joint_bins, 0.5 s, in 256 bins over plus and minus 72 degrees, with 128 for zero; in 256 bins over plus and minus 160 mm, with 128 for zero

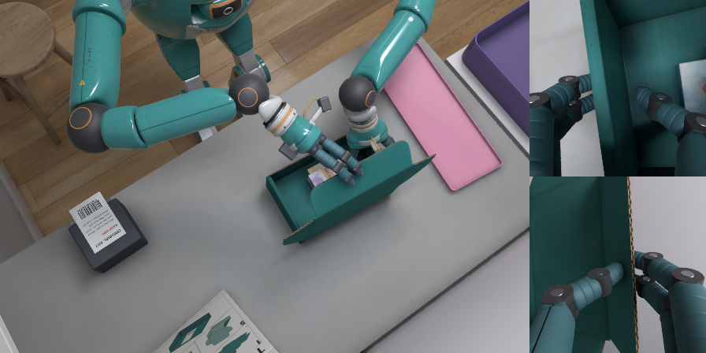R joints 110 56 -59 105 -140 56 -110, 676 -4 1082, 83 44 -33, 37 -1 93, 0, tips 0 -3 142, 12 14 147, -12 9 147. L joints 106 52 -72 94 -119 84 -37, 641 137 845, 45 13 -88, -18 -96 -23, 33, tips 0 25 145, 12 -25 147, -12 -25 147. Torso joints 372. Base. Camera 834 -281 1948, -25 15 -96, 48 88 1

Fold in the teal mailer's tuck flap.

124 129 126 133 117 125 133 0 128 128 128 128 130 129 128 126 127 128 128 128 128 128 128 128 102 128 127 128 128 128 128 128 128 128 128 128 128 128
